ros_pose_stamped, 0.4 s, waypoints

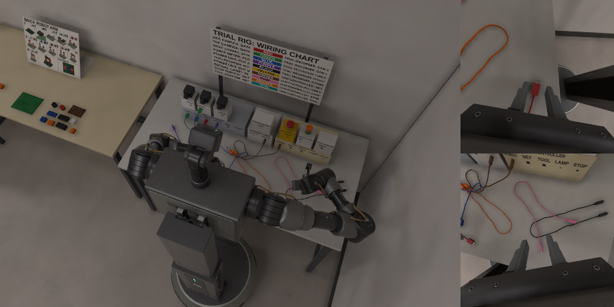R 390 -342 209, 34 16 -93, 42 -91 0, 36. L 295 -13 62, -12 -49 -86, -97 25 0, 33. Base. Camera -403 -300 1874, 44 18 -88, 36 -93 -1
right_pose: {position: {x: 0.3899, y: -0.3419, z: 0.2091}, orientation: {x: -0.958, y: -0.212, z: -0.187, w: 0.040}}
right_gripper: {position: 0.0358}
left_pose: {position: {x: 0.2952, y: -0.0131, z: 0.0616}, orientation: {x: 0.592, y: -0.762, z: 0.160, w: 0.205}}
left_gripper: {position: 0.0328}
base: {forward: 0.0000, left: 0.0000, turn_left: 0.000}

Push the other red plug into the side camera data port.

right_pose: {position: {x: 0.3898, y: -0.3420, z: 0.2090}, orientation: {x: -0.958, y: -0.212, z: -0.187, w: 0.040}}
left_pose: {position: {x: 0.2941, y: -0.0130, z: 0.0201}, orientation: {x: 0.575, y: -0.776, z: 0.155, w: 0.208}}
